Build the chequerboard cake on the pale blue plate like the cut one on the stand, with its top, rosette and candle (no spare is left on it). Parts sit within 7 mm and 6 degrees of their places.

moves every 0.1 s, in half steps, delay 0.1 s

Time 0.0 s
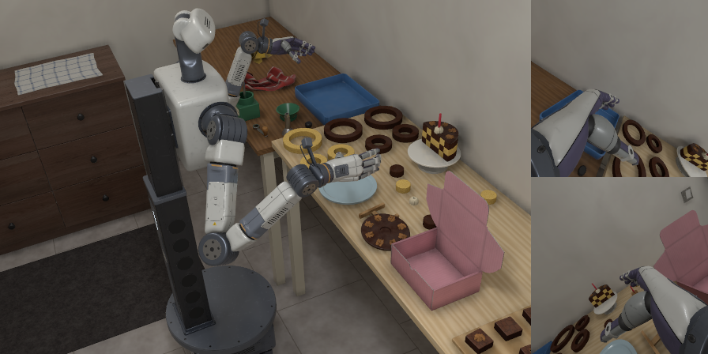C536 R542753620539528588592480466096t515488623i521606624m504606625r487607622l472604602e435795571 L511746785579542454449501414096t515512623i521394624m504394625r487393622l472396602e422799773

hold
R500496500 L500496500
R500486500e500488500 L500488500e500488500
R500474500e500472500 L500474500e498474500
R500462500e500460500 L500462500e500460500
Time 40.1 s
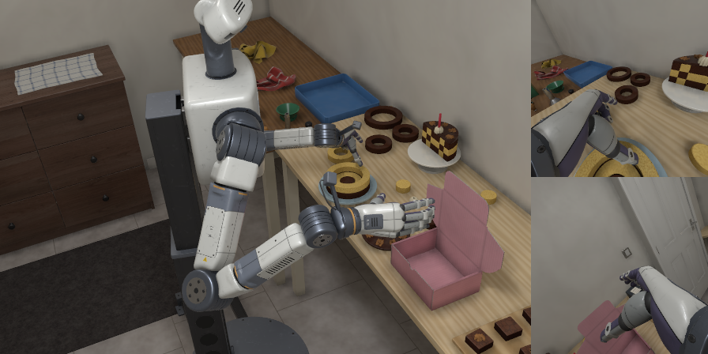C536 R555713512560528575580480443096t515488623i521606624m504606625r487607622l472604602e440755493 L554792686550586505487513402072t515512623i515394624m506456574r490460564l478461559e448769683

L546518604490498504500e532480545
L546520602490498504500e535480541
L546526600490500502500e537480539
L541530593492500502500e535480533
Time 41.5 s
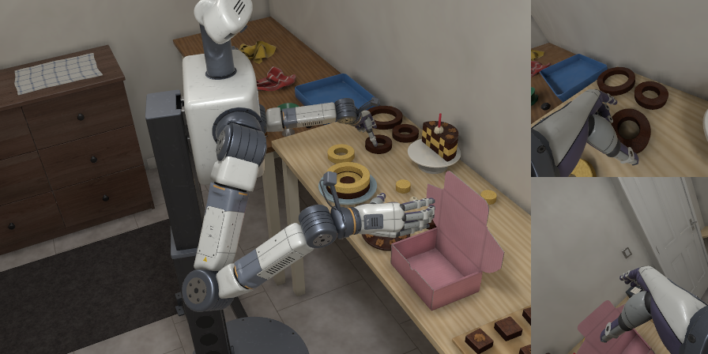C536 R555713512560528575580480443096t515488623i521606624m504606625r487607622l472604602e440755493 L570802722547588496487502401072t515512623i515394624m506456574r490460566l478461560e461762696

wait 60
L506506500
L510514498
L514526498
L514534498
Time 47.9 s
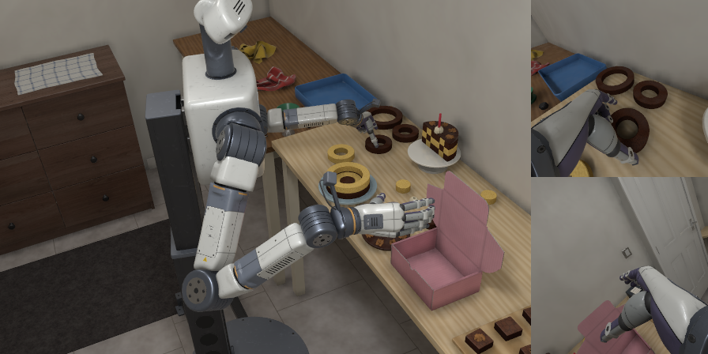C536 R555713512560528575580480443096t515488623i521606624m504606625r487607622l472604602e440755493 L571804721547588496487502401072t515512623i515394624m506456574r490460566l478461560e462762695

L510530500
L504524500
hold
hold
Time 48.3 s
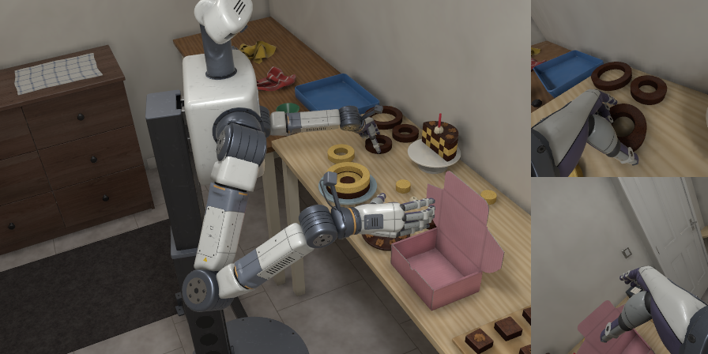C536 R555713512560528575580480443096t515488623i521606624m504606625r487607622l472604602e440755493 L573810721547588496487502401072t515512623i515394624m506456574r490460566l478461560e464763693

L500500500
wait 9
Lt500496501i500504501
Lt500490502i500510502
Li500510501
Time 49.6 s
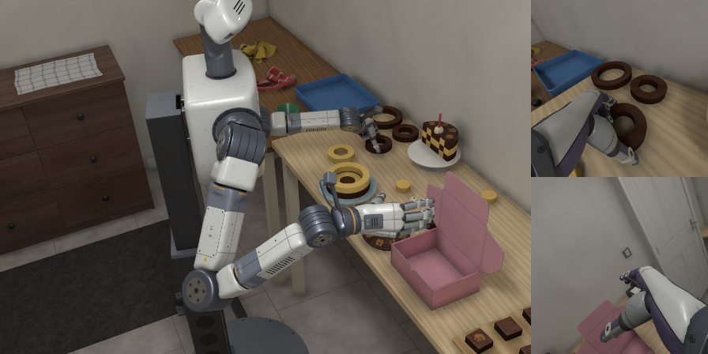C536 R555713512560528575580480443096t515488623i521606624m504606625r487607622l472604602e440755493 L573810721547588496487502401067t515509624i515398625m506456574r490460566l478461560e464763692

Lt500495501i500505501
Lt500491502i500508502m500500499r500500499l501500499
Lt500488502i500512503m500500497r500500497l501500497
hold
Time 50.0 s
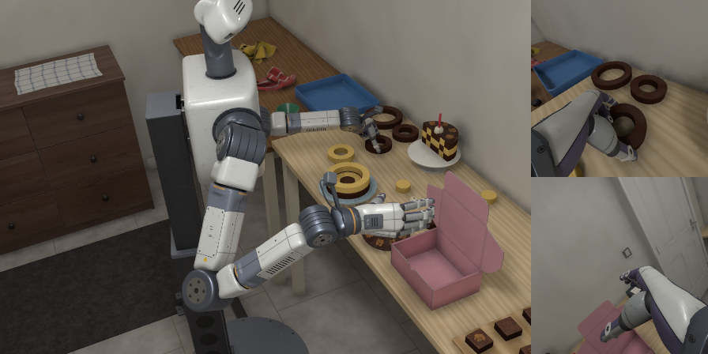C536 R555713512560528575580480443096t515488623i521606624m504606625r487607622l472604602e440755493 L573810721547588496487502401064t515507624i515400625m506456573r490460565l479461559e464763692

L500488500t500488502i500513502m500500497r500500497l501500497
L498468498m500500497r500500497l501499497
L489448482m500500497e488496512
L477434459i501510502m500500497r500500497l500500498e478498509
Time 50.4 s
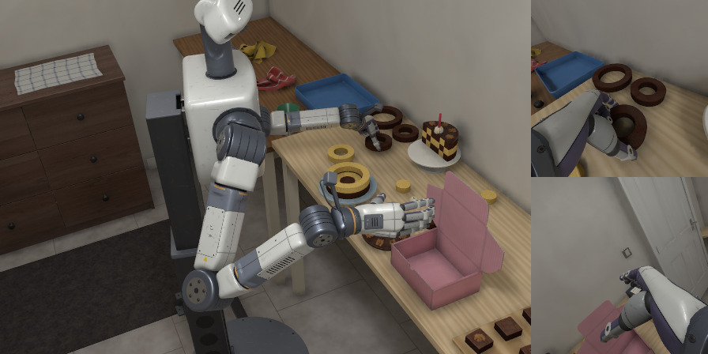C536 R555713512560528575580480443096t515488623i521606624m504606625r487607622l472604602e440755493 L572804720547588496487502401061t515506624i515402625m506456569r490460561l479460555e463763694

L462438435m500500497r500499497l500500498
L451452418
L447470406m500500497r500499498l500499498
L445480402e461518469
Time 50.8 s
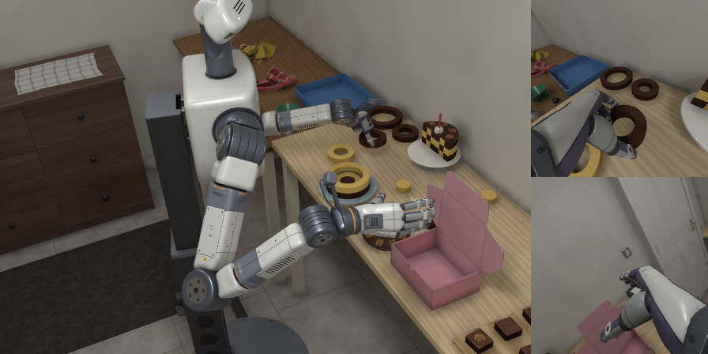C536 R555713512560528575580480443096t515488623i521606624m504606625r487607622l472604602e440755493 L563793704547588496487502401059t515504625i516403626m506456566r490459558l479460553e455765690

L442486400e461518467
L443492402t501491501m500499498r500499499l500499499e463518461
L442496400e464516455
L442498400e464514453
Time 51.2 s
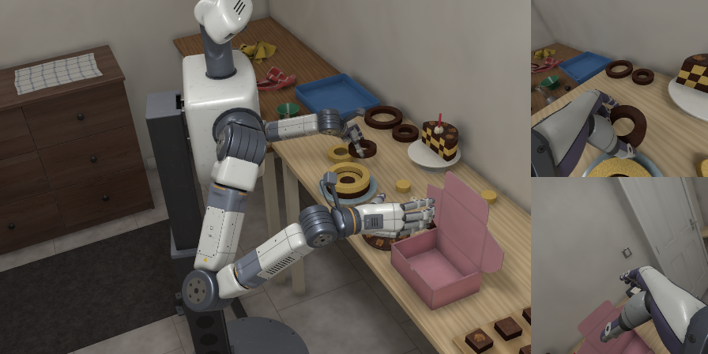C536 R555713512560528575580480443096t515488623i521606624m504606625r487607622l472604602e440755493 L551791683547588496488502401058t515503625i516404626m506455563r490458557l478459551e447769683

L445502404i500509501r499499499e466514453
L447506410e468512455
L457510425e473508463
L470512447
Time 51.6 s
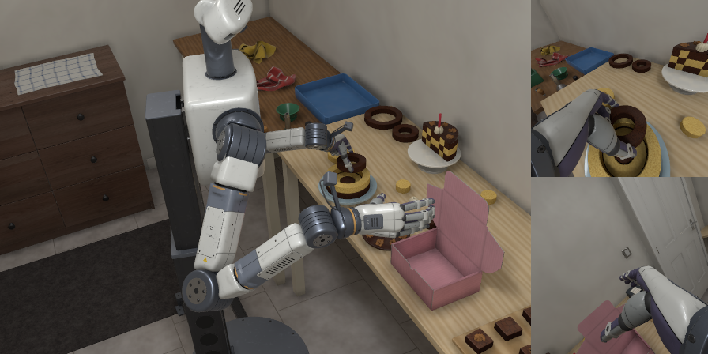C536 R555713512560528575580480443096t515488623i521606624m504606625r487607622l472604602e440755493 L541792667547588496488502401058t515502625i515405626m506455563r490458556l478458551e441771676

L483510471
hold
hold
hold
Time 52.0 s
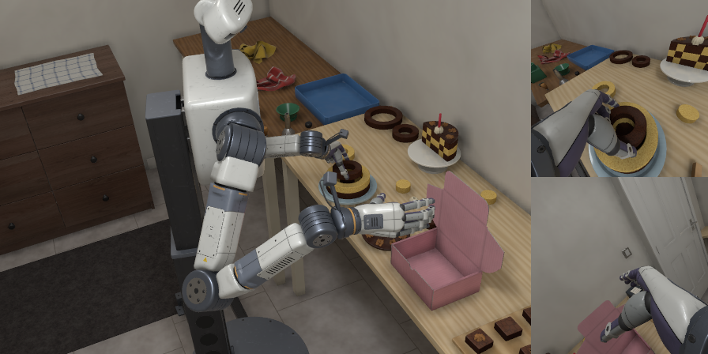C536 R555713512560528575580480443096t515488623i521606624m504606625r487607622l472604602e440755493 L537793661547588496488502401057t515502625i515406626m506455563r490458556l478458551e438772672

L502506504
L502512506
L500516504t501491501
L500518502
L500518500
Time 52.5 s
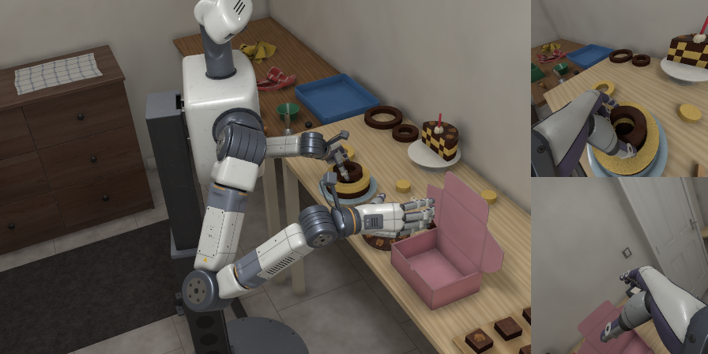C536 R555713512560528575580480443096t515488623i521606624m504606625r487607622l472604602e440755493 L538795662547588495487502401056t515502625i515406626m506455563r490458556l478458551e437771672

L500516500
L500510500
hold
hold
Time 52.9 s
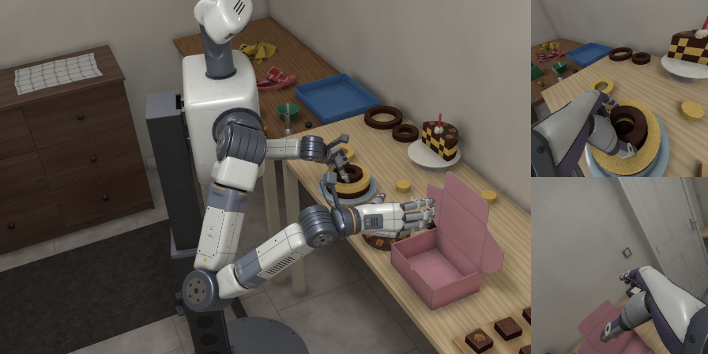C536 R555713512560528575580480443096t515488623i521606624m504606625r487607622l472604602e440755493 L538798662547588495487501401056t517501625i515406626m506455563r490458556l478458551e437771672

hold
L500500500t499496500i500504500
L500498500t499500500i500499500
L500496500t500502500i500498500
L500494500t500504500i500496500
L500488500t500509499i500492499m500501503r500501502l500501501
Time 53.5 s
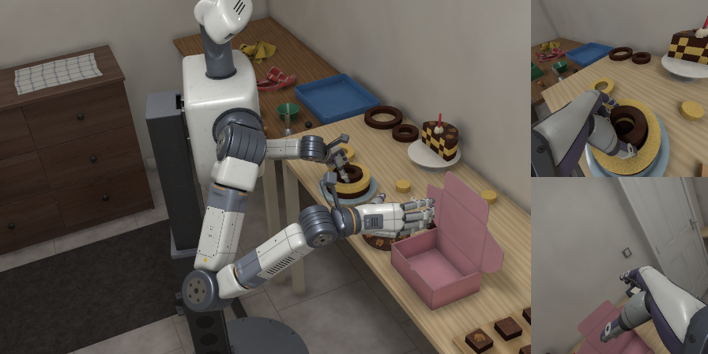C536 R555713512560528575580480443096t515488623i521606624m504606625r487607622l472604602e440755493 L538798662547588495487501401058t516502625i515404626m506455563r490458556l478458551e437771672

L500482500t499508498i500492498m500501507r501503503l500501504
L500476500m500502507r500501506l500501503
L500476500m500500506r500501504l501501505e510500506
L502484500m500500505r500500503l501501504e508498506
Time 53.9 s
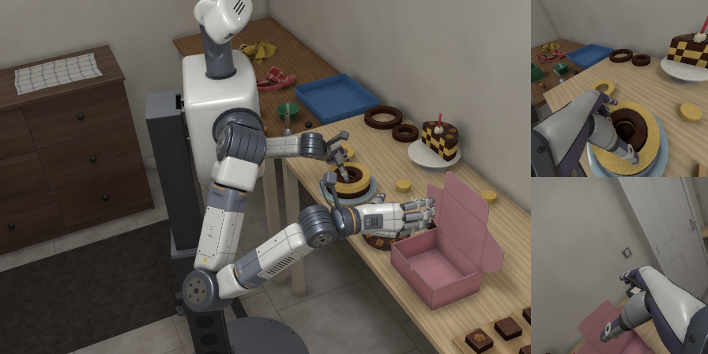C536 R555713512560528575580480443096t515488623i521606624m504606625r487607622l472604602e440755493 L538795662547588495487502401070t516511623i515396624m506457569r490460560l478460554e437772671

Lt500501500r500500502l501501504
Lr500500502l500500502
Lm500500501r500500502
Lr500500502l500500501
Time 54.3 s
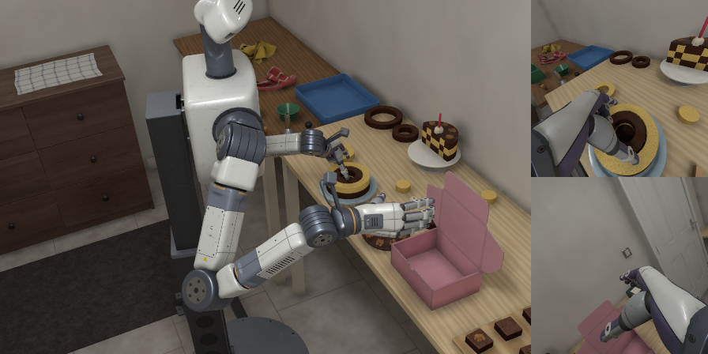C536 R555713512560528575580480443096t515488623i521606624m504606625r487607622l472604602e440755493 L538793662547588495487502401071t516512623i515396624m506457574r490460563l479461559e438771672

L510500498t500488501i500512501r500500502
L528500495
L556502490500500496500t499486500i500513500
L584504485500500494500t499495500i500501500e571508484
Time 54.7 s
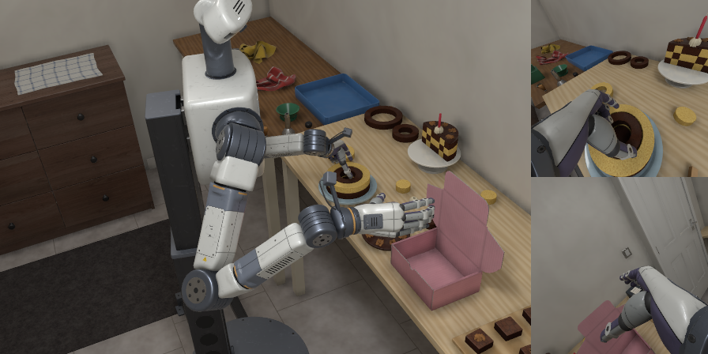C536 R555713512561528575580480443096t515488623i521606624m504606625r487607622l472604602e440755493 L544793661548588495487502401052t515500624i515409625m506457574r490460566l478461560e443772670

L599506481498500492500t500493501i500507501m500500499r500500499l501500499e592500503
L607510480498500490500t500495500i500504500m500499500r500500501l501500500e598494507
L605520482498500488500t500494500i500505500r500500499e594488511
L601530480498500490500t500492500i500506500m500500497r500499498l500500498e592482513
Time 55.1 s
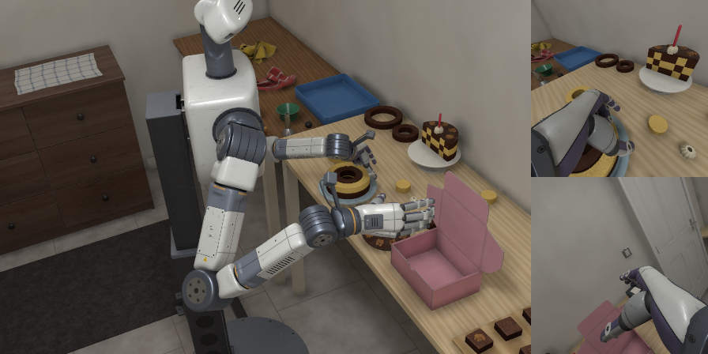C536 R555713512560528575580480443096t515488623i521606624m504606625r487607622l472604602e440755493 L563795657553585495488502401043t515493625i515414626m506456574r490460566l479461559e458772670

L584534485500500492500t500501500i500499500m500500501r500499500l499500500e578480511
L560532490t500502500i500498500r500500501l500500501e552486498
L534524493m500500502
hold
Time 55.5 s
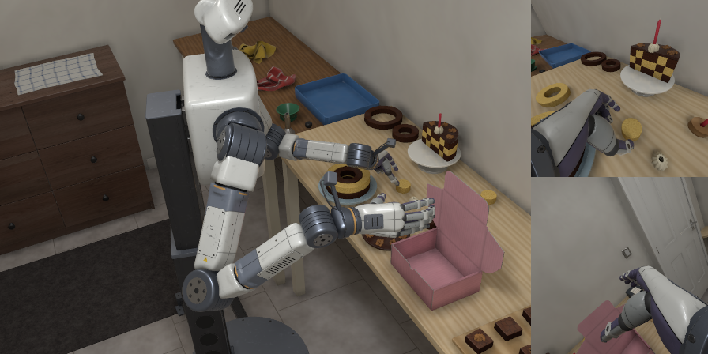C536 R555713512560528575580480443096t515488623i521606624m504606625r487607622l472604602e440755493 L579802654557582495488502401042t515492625i515414626m506456574r490460566l479461560e475768670

L500502500
hold
hold
L506508500
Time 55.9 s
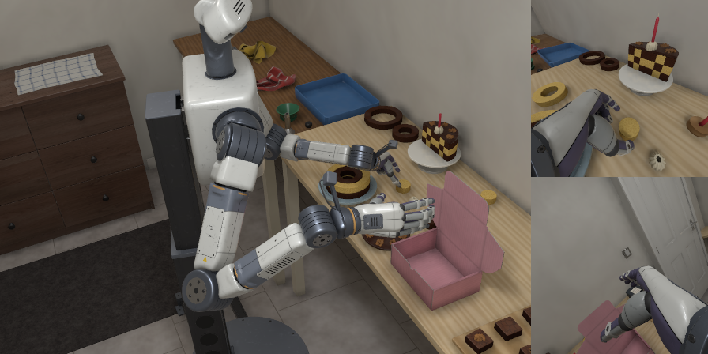C536 R555713512560528575580480443096t515488623i521606624m504606625r487607622l472604602e440755493 L579802654557582494488502401043t515492624i515413626m506456574r490460566l479461560e475768670

L514516498
L518524497
L518530497
L512530500500500498500
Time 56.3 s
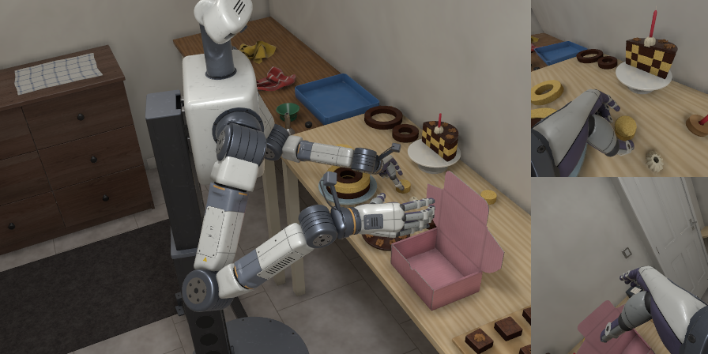C536 R555713512560528575580480443096t515488623i521606624m504606625r487607622l472604602e440755493 L582807654556582494488502401043t515492624i515413626m506456574r490460566l479461560e478768668

L506524500
L502514500
hold
hold
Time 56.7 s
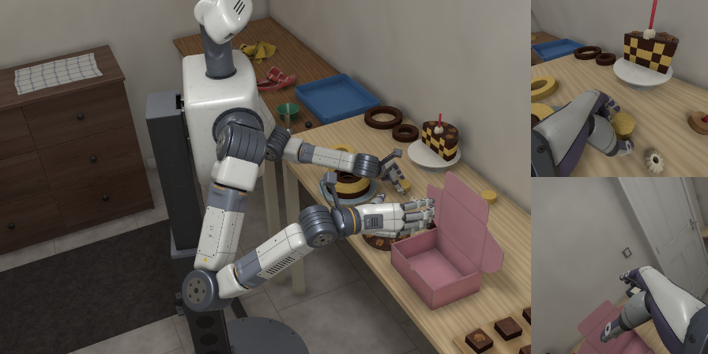C536 R555713512560528575580480443096t515488623i521606624m504606625r487607622l472604602e440755493 L583810654557582494488502401043t515492624i515413626m506456574r490460566l479461560e478768667

hold
Lt500495500i500504500
hold
Li500504500
Lt500497500i500504500
Lt500497500i500504500
Lt500497500i500505500
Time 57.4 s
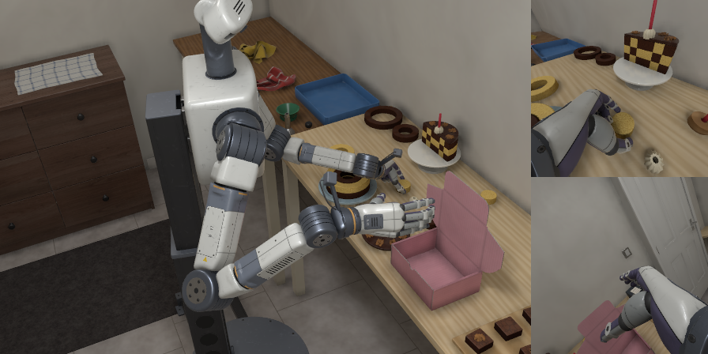C536 R555713512560528575580480443096t515488623i521606624m504606625r487607622l472604602e440755493 L583810654557582494488502401034t515487624i515419626m506456574r490460566l479461560e478768667

Lt500497500i500505500
Lt500496500i500505500
Lt500496500i500506500
Lt501500500i500502500
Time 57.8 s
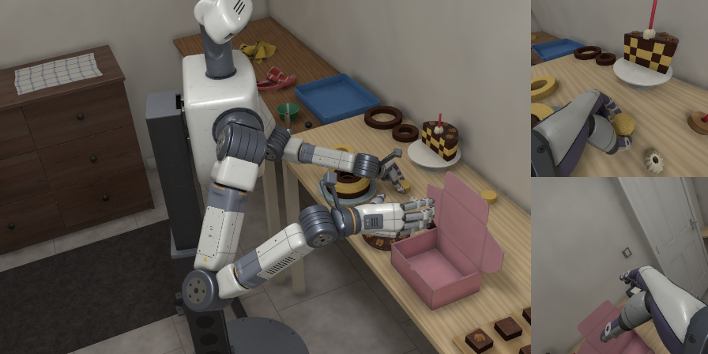C536 R555713512560528575580480443096t515488623i521606624m504606625r487607622l472604602e440755493 L583810654557582494488502401029t515484625i515424626m506456574r490460566l479461560e478768667

Lt500496499i500506499m500500498r500500499l500500499
Lm500500497r500500497l500500497
L500492500t500493499i500506499m500500497
L498476500m500500497r500500497l501500497
